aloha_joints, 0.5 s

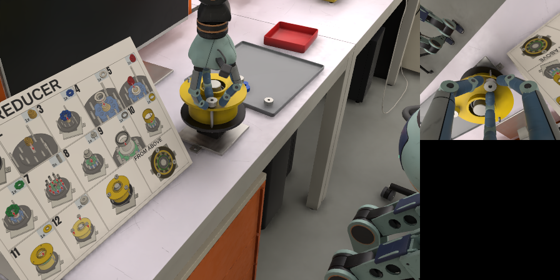R joints -28 28 102 -7 42 15, 423 234 141, 0 0 -100, 95 30 0, 28, tips 0 -22 146, 19 11 146, -19 11 146. Torso joints 253. Base. Camera -3 917 657, 42 -67 -61, -85 -53 0
[-0.490, 0.497, 1.781, -0.116, 0.727, 0.267, 0.20, 0.000, -0.022, 0.146, 0.019, 0.011, 0.146, -0.019, 0.011, 0.146, 0.253, 0.000, 0.000, 0.000]

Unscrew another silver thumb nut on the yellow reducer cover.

[-0.490, 0.498, 1.781, -0.113, 0.725, 1.393, 0.20, 0.000, -0.022, 0.146, 0.019, 0.011, 0.146, -0.018, 0.011, 0.146, 0.253, 0.000, 0.000, 0.000]
